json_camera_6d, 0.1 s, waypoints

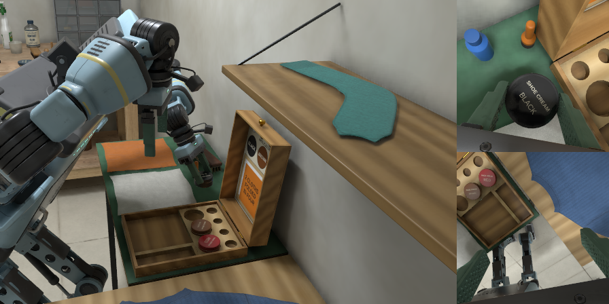R -151 -29 941, -6 89 44, -7 44 -89, 110. L -79 75 1439, 42 87 23, -36 40 -84, 58. Base. Camera 799, 6 -89 -44
{"right": {"position": [-0.151, -0.029, 0.941], "rotation": [0.996, 0.082, -0.039, -0.072, 0.441, -0.895], "gripper": 0.110}, "left": {"position": [-0.079, 0.075, 1.439], "rotation": [0.830, -0.273, -0.486, -0.361, 0.401, -0.842], "gripper": 0.058}, "base": [0.000, 0.000, 0.000]}

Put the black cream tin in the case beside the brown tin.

{"right": {"position": [-0.151, -0.028, 0.941], "rotation": [0.996, 0.083, -0.039, -0.072, 0.441, -0.895], "gripper": 0.110}, "left": {"position": [-0.092, 0.108, 1.370], "rotation": [0.698, -0.173, -0.694, -0.628, 0.317, -0.711], "gripper": 0.053}, "base": [0.001, 0.000, 0.000]}
